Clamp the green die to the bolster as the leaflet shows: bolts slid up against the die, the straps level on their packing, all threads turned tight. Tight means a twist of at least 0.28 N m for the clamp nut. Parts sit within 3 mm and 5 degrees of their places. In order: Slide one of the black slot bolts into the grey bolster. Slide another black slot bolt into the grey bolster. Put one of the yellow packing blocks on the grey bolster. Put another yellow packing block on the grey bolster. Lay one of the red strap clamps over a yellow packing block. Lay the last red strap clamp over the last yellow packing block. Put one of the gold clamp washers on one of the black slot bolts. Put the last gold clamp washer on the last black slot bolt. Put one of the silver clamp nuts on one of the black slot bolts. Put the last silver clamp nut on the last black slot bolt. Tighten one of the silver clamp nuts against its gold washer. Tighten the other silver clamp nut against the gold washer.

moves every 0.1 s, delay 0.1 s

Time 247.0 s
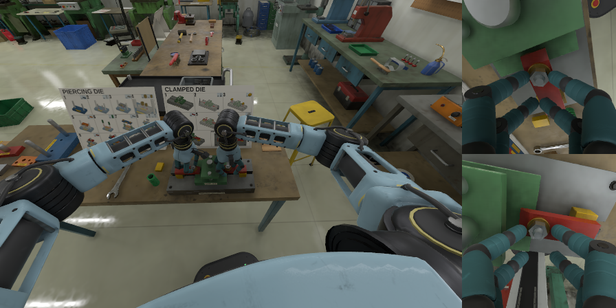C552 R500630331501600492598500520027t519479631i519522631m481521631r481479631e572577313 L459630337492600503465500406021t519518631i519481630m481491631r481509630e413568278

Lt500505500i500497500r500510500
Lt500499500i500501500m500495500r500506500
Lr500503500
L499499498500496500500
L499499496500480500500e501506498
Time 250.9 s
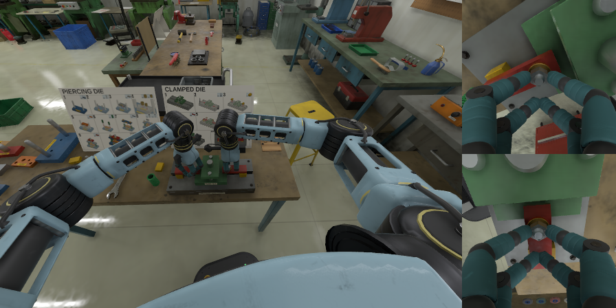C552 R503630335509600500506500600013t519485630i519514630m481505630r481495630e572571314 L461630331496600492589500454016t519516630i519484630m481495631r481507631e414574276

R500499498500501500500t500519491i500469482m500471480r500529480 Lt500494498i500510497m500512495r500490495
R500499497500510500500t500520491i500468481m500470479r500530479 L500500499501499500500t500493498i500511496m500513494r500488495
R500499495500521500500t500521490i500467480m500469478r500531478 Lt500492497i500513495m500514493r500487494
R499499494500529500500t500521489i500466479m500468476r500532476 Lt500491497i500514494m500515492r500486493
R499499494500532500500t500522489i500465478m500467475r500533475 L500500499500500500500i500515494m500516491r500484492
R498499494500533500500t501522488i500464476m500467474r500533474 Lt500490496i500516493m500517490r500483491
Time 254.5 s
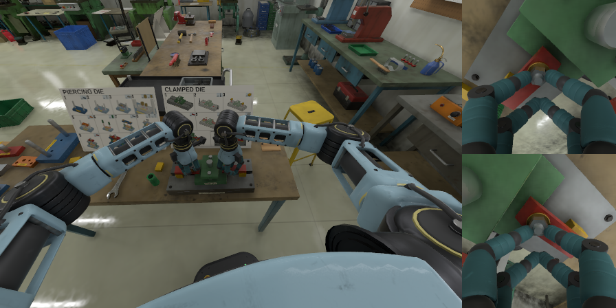C552 R502630332507600493577499564010t519486629i519512630m481505630r481495630e571574314 L459630332493600494567500426013t521514629i519485631m481497630r481506630e413572277

Rt500512495i498479489m500479488r500521488
Rt501500500i500500501m500501500r500500499 L499500500500503500500
Rt500498500i500502500m500502500r500498500 L499500500500504500500
Rt500496500i500503500m500504500r500496500 L499500500500505500500t497476487i501539472r500463470
Rt500493500i500506499m500512500r500488500 L499500500501505499500
Rt500491501i500506499m500513500r500487500 L499500500501505500500
R500499499500499500500i500506499r500489500 L498500499500504500500i501539472
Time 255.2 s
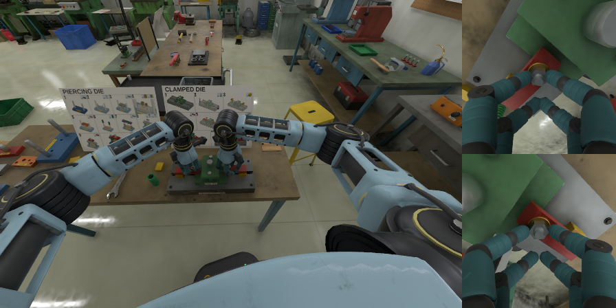C552 R502630332506600493577500564021t518481629i519519631m481510631r481490631e571574314 L459630332493600494564500423013t520514629i519485630m481497630r481506630e413572277

R500499499t500500501i500502500m500506500 Li501539473
Ri500499500 L499500499500502500500i501539472
Rr500498500 Li501539472e501504499
Rt500502500 Li501539472
Lt499475487i502539472
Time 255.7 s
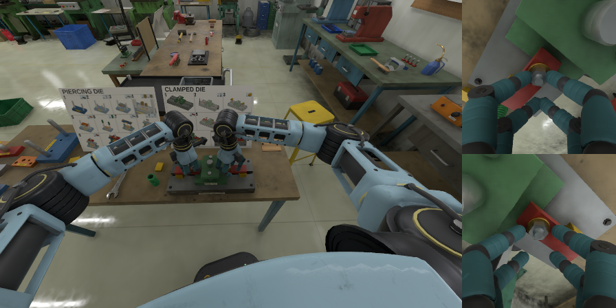C552 R502630332506600493576500565028t519478631i519522630m481521631r481479631e571574314 L459630332494600495562500422013t520514630i519485630m481497630r481506630e413572277

Li502539472
R500498499t500499500i500501500m500501500r500499500 Lt499481491i501531481m500530478r500470479
R500490499 L499499499t499493497i501512495m500511494r500489494
R502478499t500493500i500507500m500507500r500494500 Lt500501500i500499500m500499500r500501500
R512466502t500489500i500511500m500511500r500489500 Lt500503500i500497500m500497500r500503500
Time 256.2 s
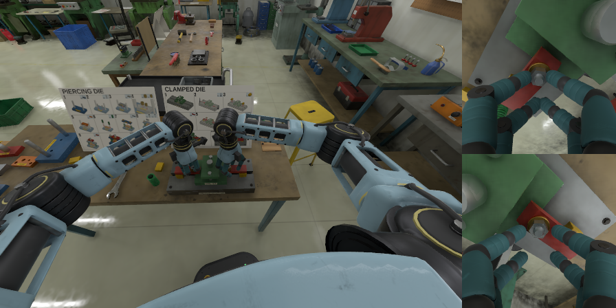C552 R502628332506600494576500565028t519478631i519522630m481522631r481478631e571574314 L459630332493600495562500422015t520515630i519484631m481496631r481507631e413573276

R526460506m500510500 Lt500504500i500495500m500495500r500504500
R546464513 Lt499509501i500491500m500483500r500513500
R562474517 Lt499510501i500494500
R570489520 Lt499505501i500498500
R570500519 L501500499t499498500r500505500
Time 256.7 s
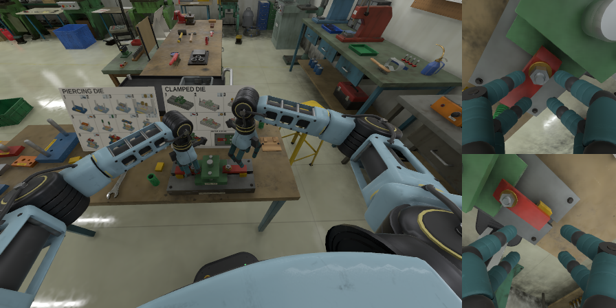C552 R517615337506600494576500565049t519467631i519532630m481532631r481467631e583567312 L459630332493600495562500421034t519526631i519476631m481481631r481519631e413572276

R558507516i500501501
R542509511 L499499499
R523507506 L499499499
R510503502 L499498499
L499490498
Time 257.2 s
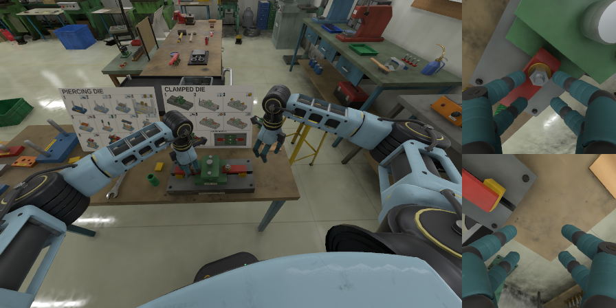C552 R537618342506600493576500565050t519467631i519533631m481533631r481467631e597564304 L459630332493600495562500421030t518523631i519477631m481478631r481522631e413572276

L497479498t500506500i500494500m500493500r500507500
L487466495t500510500i500490500m500489500r500511500
L473460491
L453464485
L437474480r500502500
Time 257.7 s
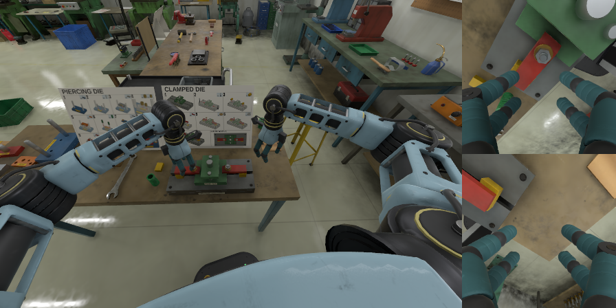C552 R538618342506600493576500565050t519467631i519533631m481533631r481467631e598564303 L454619331493600496561501421047t518532631i519469631m481469631r481532631e409569275

L428489478
L429500478
L442508481
L458510486
L476507492
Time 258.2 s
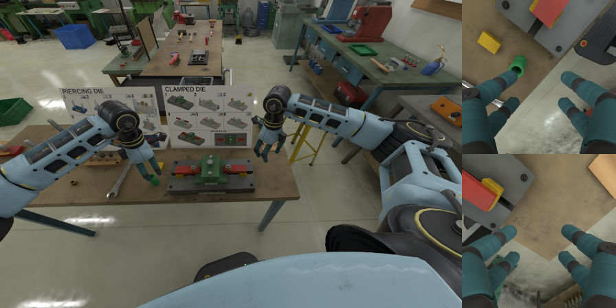C552 R538617343506600493576500565050t519467631i519533631m481533631r481467631e598564303 L428616323494600496561500421049t518532631i519468631m481467631r481533631e392566262

hold
hold
hold
hold
hold
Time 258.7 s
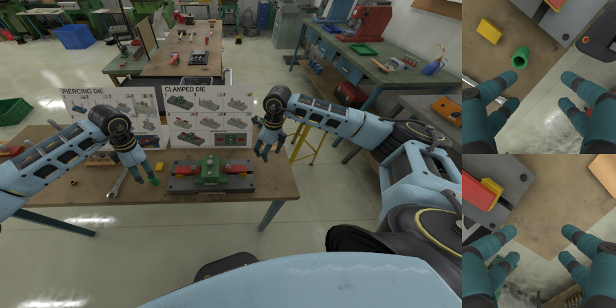C552 R538618342506600493576500565050t519467631i519533631m481533631r481467631e598564303 L423617322493600495561500421049t518532631i519468631m481467631r481533631e389566258

hold
hold
hold
hold
hold
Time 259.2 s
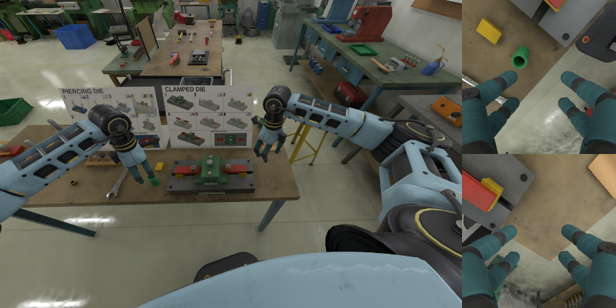C552 R538617343506600493576500565050t519467631i519533631m481533631r481467631e598564303 L423617322493600495562500421049t518532631i519468631m481467631r481533631e389566258

done
